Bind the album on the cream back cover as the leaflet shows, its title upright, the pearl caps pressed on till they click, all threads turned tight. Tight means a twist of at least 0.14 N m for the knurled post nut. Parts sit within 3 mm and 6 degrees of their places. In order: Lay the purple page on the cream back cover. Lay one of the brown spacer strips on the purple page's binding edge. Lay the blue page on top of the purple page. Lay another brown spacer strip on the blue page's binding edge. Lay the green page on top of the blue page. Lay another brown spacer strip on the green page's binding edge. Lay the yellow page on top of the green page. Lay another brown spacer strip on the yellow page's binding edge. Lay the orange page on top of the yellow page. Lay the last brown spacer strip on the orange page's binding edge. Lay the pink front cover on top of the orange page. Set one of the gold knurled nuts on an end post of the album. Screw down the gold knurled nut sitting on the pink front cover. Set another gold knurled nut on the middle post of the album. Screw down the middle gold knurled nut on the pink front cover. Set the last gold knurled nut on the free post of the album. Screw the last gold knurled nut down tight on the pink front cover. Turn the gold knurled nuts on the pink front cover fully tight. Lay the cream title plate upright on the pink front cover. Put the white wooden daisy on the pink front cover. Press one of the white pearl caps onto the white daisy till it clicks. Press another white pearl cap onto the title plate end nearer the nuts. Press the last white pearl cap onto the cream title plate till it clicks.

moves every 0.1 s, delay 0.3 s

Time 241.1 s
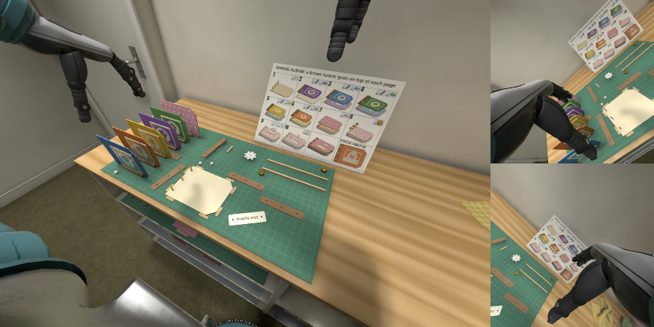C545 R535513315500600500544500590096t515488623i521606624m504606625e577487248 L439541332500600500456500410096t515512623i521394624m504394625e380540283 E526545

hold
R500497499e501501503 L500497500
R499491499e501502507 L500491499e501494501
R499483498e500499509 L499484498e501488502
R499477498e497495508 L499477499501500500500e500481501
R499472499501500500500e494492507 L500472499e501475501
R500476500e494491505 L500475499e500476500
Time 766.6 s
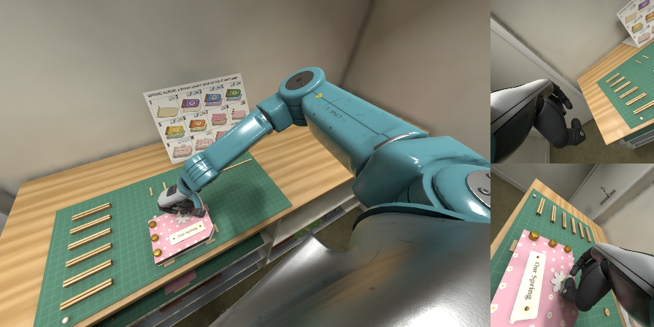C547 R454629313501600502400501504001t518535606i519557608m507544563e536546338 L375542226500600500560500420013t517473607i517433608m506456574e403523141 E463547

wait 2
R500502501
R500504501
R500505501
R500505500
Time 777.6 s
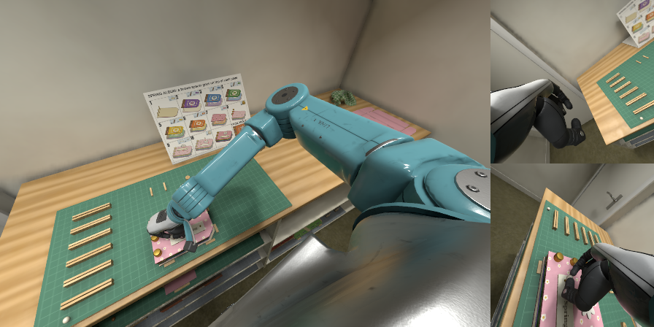C547 R452630296502600501400502504001t518535606i518557608m507544563e530553335 L375543226500600500560500420013t517473607i517433608m506456574e403523141 E463547

hold
hold
hold
hold
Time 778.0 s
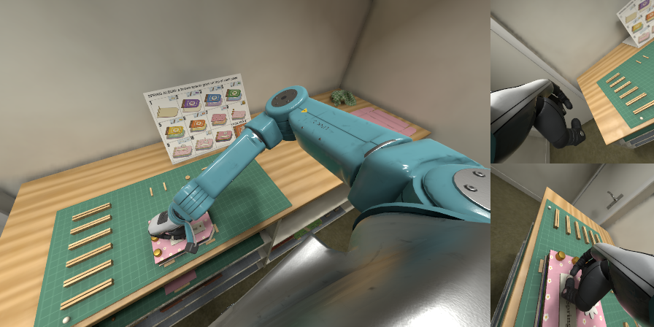C547 R452632295502600501400502504001t518535606i518557608m507544563e530555335 L375543226500600500560500420013t517473607i517433608m506456574e403523141 E463547

R500503500t501508496i502492495m500501500e499499500
R500506500e499500500
R501508500
R501510500500500500500
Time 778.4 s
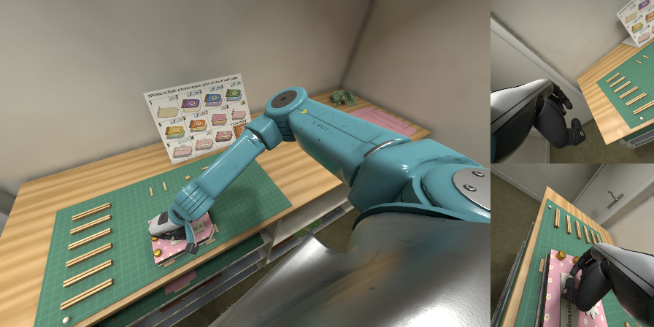C547 R452633295502600501400502504001t518535606i518557608m507544563e530555335 L375543226500600500560500420013t517473607i517433608m506456574e403523141 E463547

hold
hold
hold
R501504499
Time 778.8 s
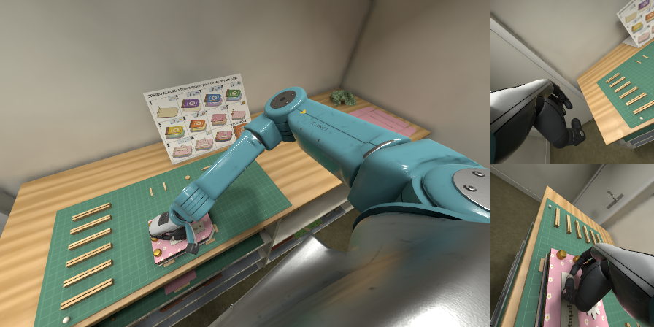C547 R452634296501600501400501503002t518534606i519557607m507545563e529555335 L375543226500600500560500420013t517473607i517433608m506456574e403523142 E463547

R501502499
R501499499
R501497499
hold
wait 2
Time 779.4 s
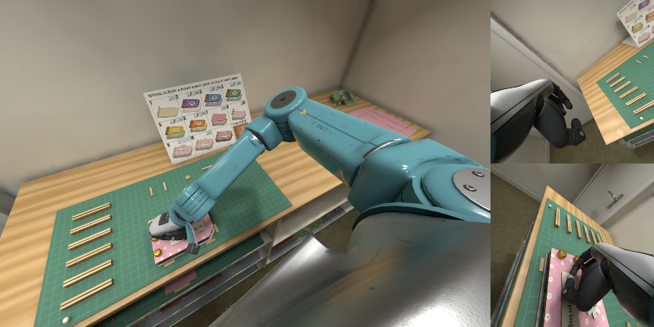C547 R452633296501600501400501504001t518535606i519557607m507545563e530555335 L375543226500600500560500420013t517473607i517433608m506456574e403523141 E463547

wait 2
Rt501504498i500496498
Rt500500499i500499500
Rt500499500i500501500
Rt500498500i500502500
Rt500497500i500503500
Rt500497500i500505500m500499502
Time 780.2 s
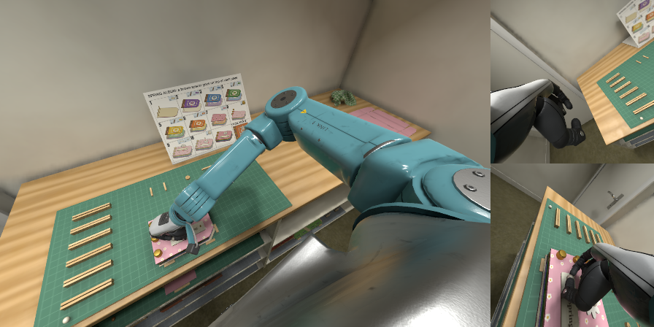C547 R452633295501600501400501503001t518535606i519557608m507545563e530555335 L375543226500600500560500420013t517473607i517433608m506456574e403523141 E463547

Ri499504500m500499505
Rm500498507
R500499500m499499507
R500496500m499500505
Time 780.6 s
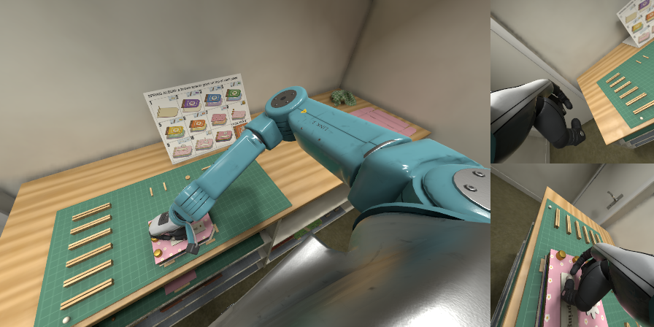C547 R452633295501600501400501504006t518532606i519560608m507545564e530555335 L375543226500600500560500420013t517473607i517433608m506456574e403523141 E463547

R500491500m500501503
R500485500
R500486500m500500501
Rm500500501
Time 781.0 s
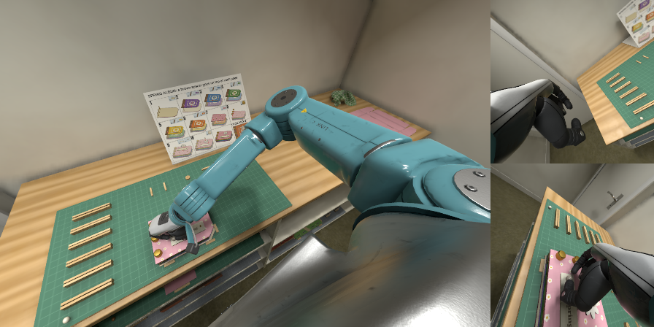C547 R452632295501600501400501504007t518531606i518563608m506543572e530554335 L375543226500600500560500420013t517473607i517433608m506456574e403523141 E463547

hold
R500500500
hold
R501500501
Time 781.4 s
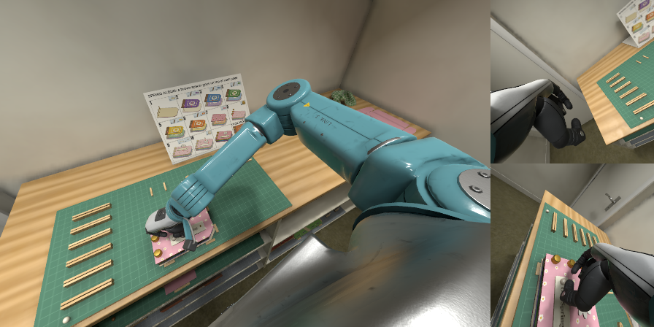C547 R452627295501600501400501504007t518531606i518563608m506543574e530551336 L375543226500600500560500420013t517473607i517433608m506456574e403523141 E463547

R502500501 B500502500
R504500502 B501505500
R506500503 B501507500
R507500504 B501509500
R510500505 B502511500
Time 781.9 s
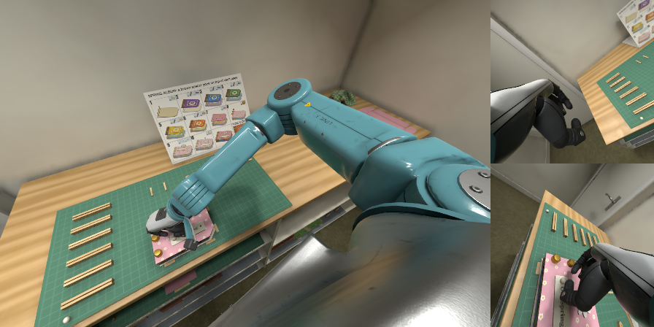C548 R453627296501600501400501504007t518531606i518563608m506544574e530551336 L375543226500600500560500420013t517473607i517433608m506456574e403523141 E463547

R511500506 B502512500
R512501507e511495503 B502513500
R513500507e512495503 B502514500
R514500507 B502515500
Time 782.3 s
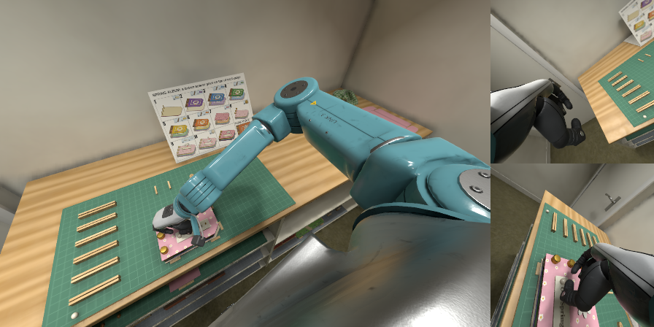C547 R457627298501600501400501504007t518531606i518563608m506544574e535551337 L375543226500600500560500420013t517473607i517433608m506456574e403523142 E463547

R513500507 B502515500
R513500508 B503515500
R513500507 B503514500
R512500507 B502513500
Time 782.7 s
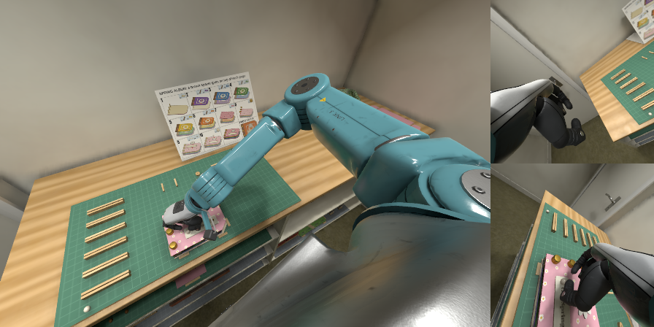C547 R462627301501600501400501504007t518531606i518563608m506544574e541549339 L375543226500600500560500420013t517473607i517433608m506456574e404523142 E463547

R511500506 B501512501
R510500504 B501510501
R508500503 B501508500
R506500504 B501506499
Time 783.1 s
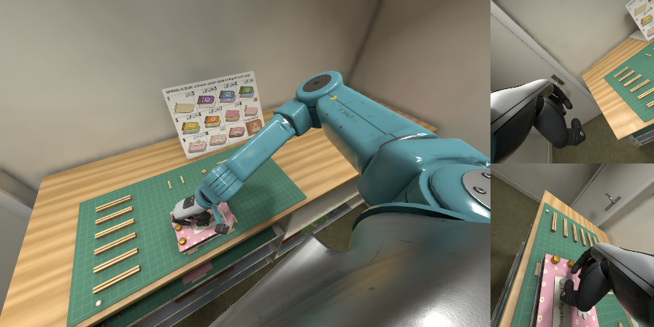C548 R468627304501600501400501504007t518531606i518563608m506544574e547549340 L375543226500600500560500420013t517473607i517433608m506456574e404523142 E463547

R504500503 B501504500
hold
hold
hold
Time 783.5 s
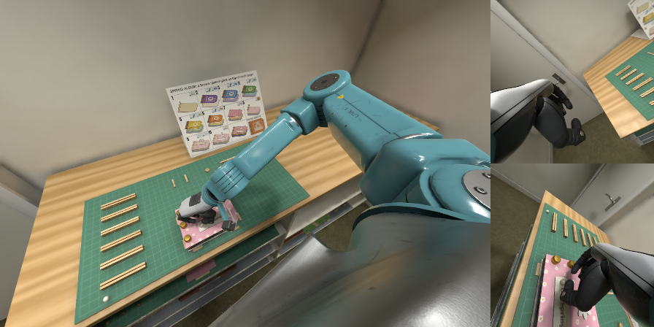C547 R471627305501600501400501504007t518531606i518563608m506544574e551548340 L375543226500600500560500420013t517473607i517433608m506456574e403523141 E463547

R491501492
R480502484
R470502476
R465502472e457510492
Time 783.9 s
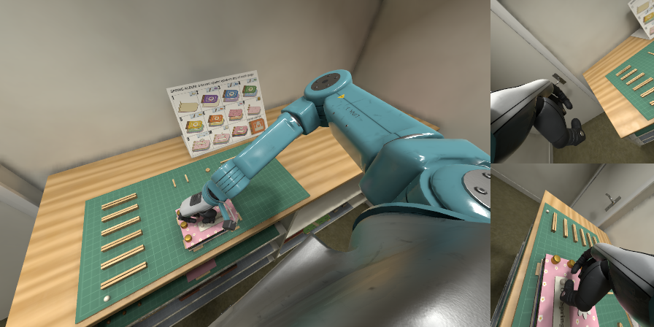C547 R471627305501600501400501504007t518531606i518563608m506544574e551548340 L375543226500600500560500420013t517473607i517433608m506456574e403523141 E463547

R462502469e453509488
R461501469500499501500e455509485
R461502468e457510482
R462502469e458509479
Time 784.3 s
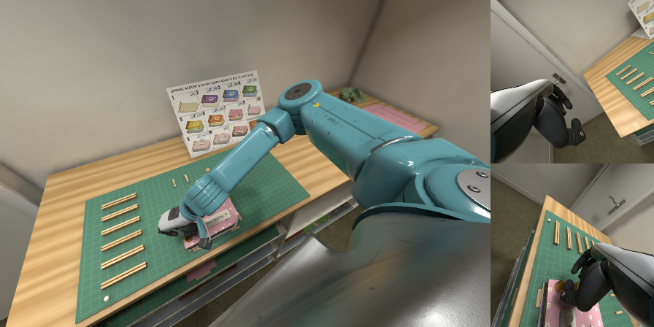C547 R458628295502600501400502503007t518531606i518563608m506544574e537552337 L375543226500600500560500420013t517473607i517433608m506456574e403523141 E463547

R462501469499500501500e460508476
R462501469e462507474
R462502469e464507471
R462503469e469514469
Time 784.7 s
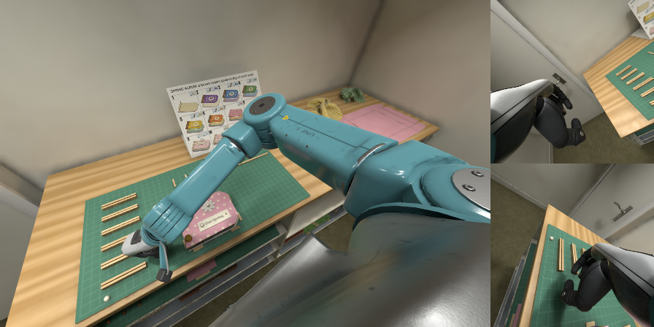C547 R441629281501600501400501503007t518531606i518563608m506544574e517556330 L375542226500600500560500420013t517473607i517433608m506456574e403523141 E463547

R464506470e476525467
R469511474e483531467
R479516484e493530475
R490518493e501526484
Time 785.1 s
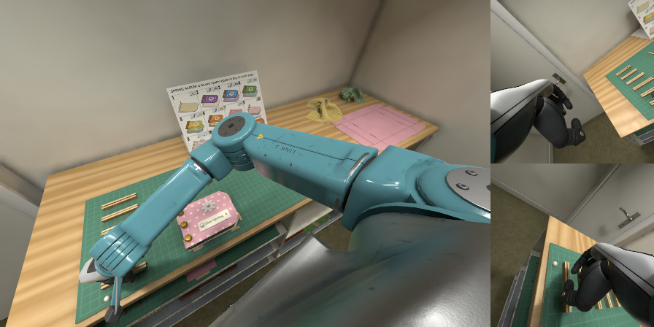C547 R427630269501600500400501503007t518531606i518563608m506544574e502560317 L375543226500600500560500420013t517473607i517433608m506456574e403523141 E463547

R497513498e503516492
hold
hold
hold
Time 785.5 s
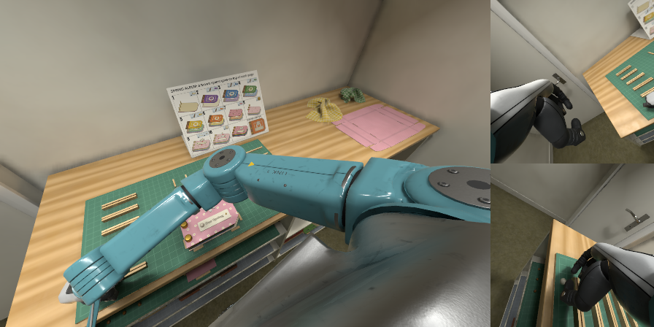C547 R417636261501600500400501503007t518531606i518563608m506544574e497571306 L375542226500600500560500420013t517473607i517433608m506456574e403523141 E463547

hold
R500506501
R500511501e504511496
R500512501e505515495
R500510501e505512495
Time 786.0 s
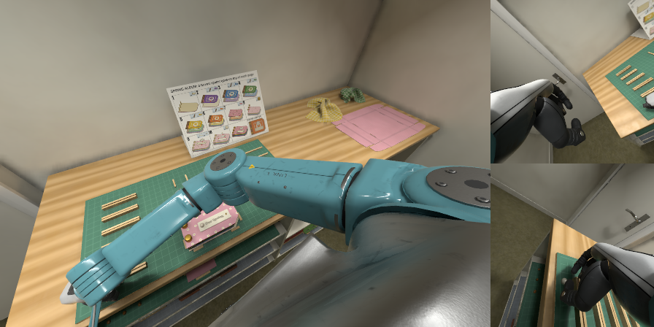C547 R417637262500600500400500503007t518531606i518563608m506544574e498573305 L375543226500600500560500420013t517473607i517433608m506456574e403523141 E463547

R500506500
hold
hold
hold
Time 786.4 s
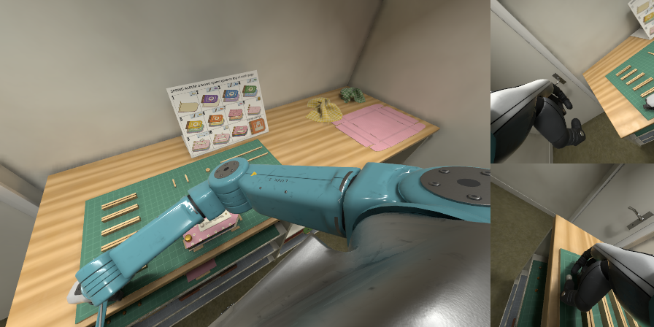C547 R417642262501600500400501503007t518531606i518563608m506544574e499578303 L375543226500600500560500420013t517473607i517433608m506456574e403523141 E463547

R500500500t500505500i500495500
hold
Ri501494500
Ri501494499
Rt500497500i500499499
Rt500500499i500498498m500500499
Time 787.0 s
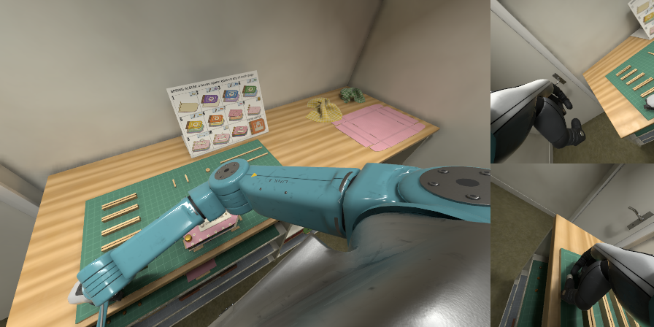C547 R417642262500600500400500503002t518534606i518559608m506544574e499578303 L375543226500600500560500420013t517473607i517433608m506456574e403523141 E463547

Rt501503497i501497497m500500497
Rt500505497i501494497
R500496500m500500497
R500488500t500505498m500500497e503504501
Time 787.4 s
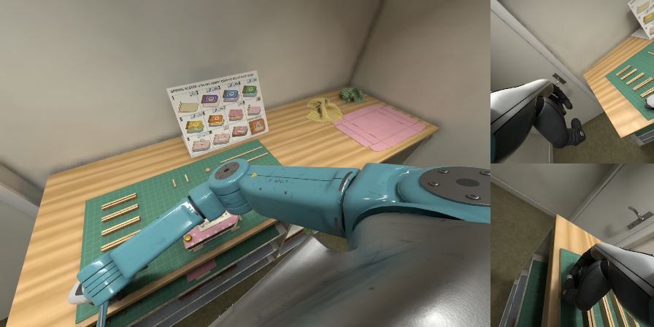C547 R417642262500600500400500503002t518534606i519557608m506544574e499578303 L375543226500600500560500420013t517473607i517433608m506456574e403523141 E463547

R500480501m500500497e506507502
R502474502m500500497e507505504
R510472508m500500497e510499513
R522474517
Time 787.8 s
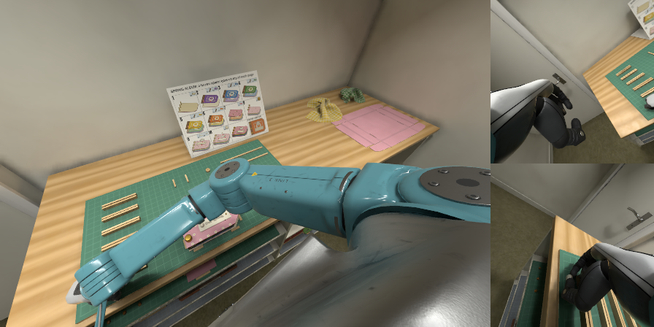C547 R417640262500600500400500503001t518534606i519556608m507544570e500579303 L375543226500600500560500420013t517473607i517433608m506456574e403523141 E463547

R532481524m500500497
R539492529
R541498531
R542501531m500501498e542496529
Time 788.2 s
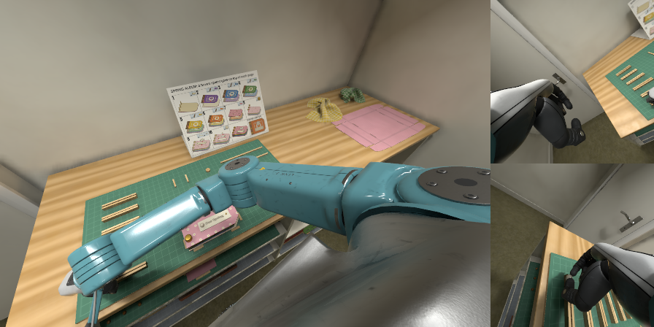C547 R422628266500600500400500503001t518534606i519556608m507544566e505579309 L375543226500600500560500420013t517473607i517433608m506456574e403523142 E463547

R542501531e543493527
R542501531
R542501531
R542500530500500499500
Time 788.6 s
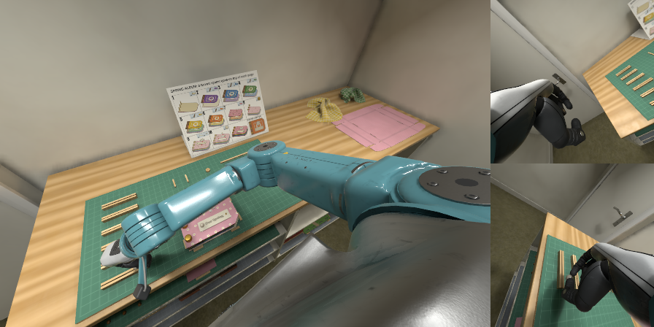C547 R438626278500600500400500503001t518534606i519556608m507544564e521578322 L375543226500600500560500420013t517473607i517433608m506456574e403523141 E463547

R542500531
R542501531e549483510
R542501531500500498500
R541500531
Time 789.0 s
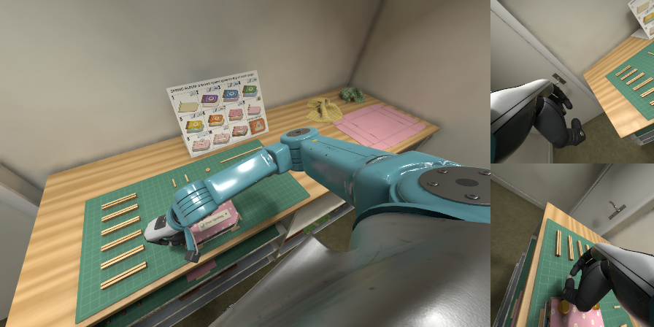C547 R456626291500600500400500503001t518534606i519556608m507545562e542575331 L375542226500600500560500420013t517473607i517433608m506456574e403523141 E463547

R540501530
R539502529
R532506523
R521511515
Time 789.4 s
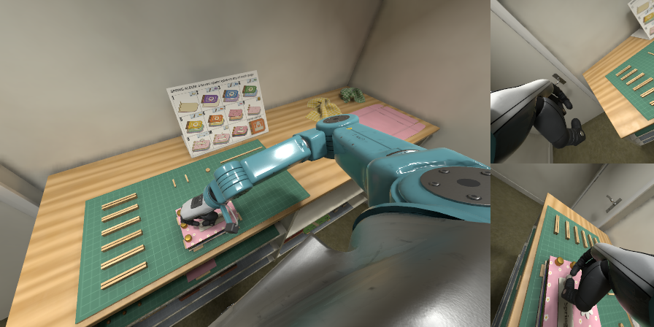C547 R474626305501600500400501502001t518534606i519556608m507545562e564568334 L375543226500600500560500420013t517473607i517433608m506456574e403523141 E463547

R511511508
hold
hold
hold
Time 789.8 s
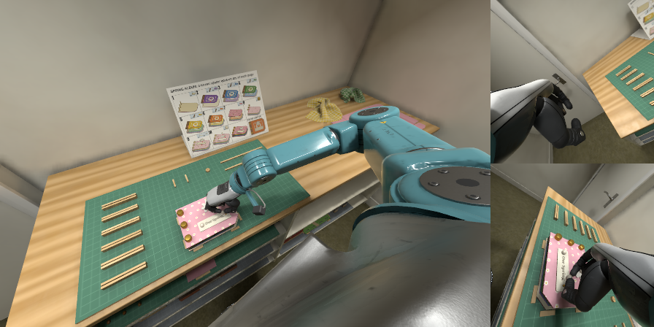C547 R488629314501600500400501502001t518534606i519556608m507545562e579563332 L375543226500600500560500420013t517473607i517433608m506456574e403523141 E463547

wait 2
R499502501
R499504501
R499505501
R500505500
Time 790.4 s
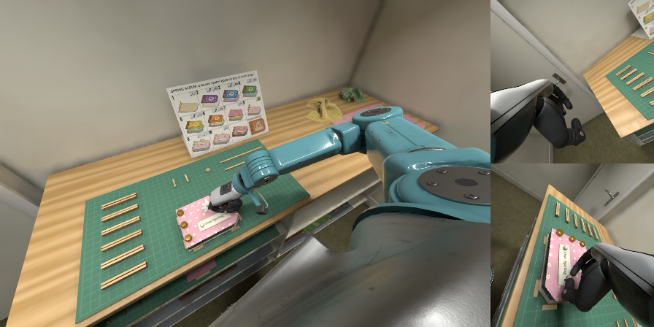C547 R489630315502600500400502503001t518534606i519556608m507545562e580563331 L375543226500600500560500420013t517473607i517433608m506456574e403523141 E463547

hold
hold
hold
R500503500t501507497i502492496
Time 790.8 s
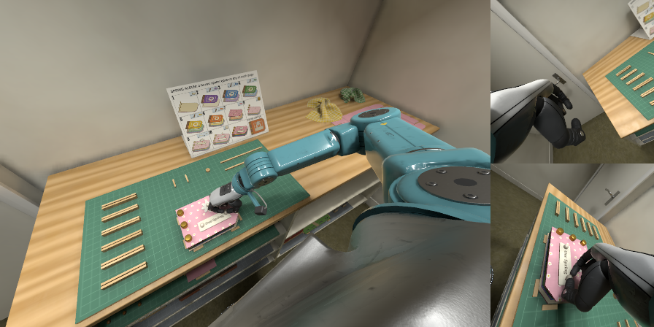C547 R488632315502600500400502503001t518534606i519556608m507545562e580564331 L375543226500600500560500420013t517473607i517433608m506456574e403523141 E463547

R500505500t501508496
R500508500
R500510500i501491495
hold
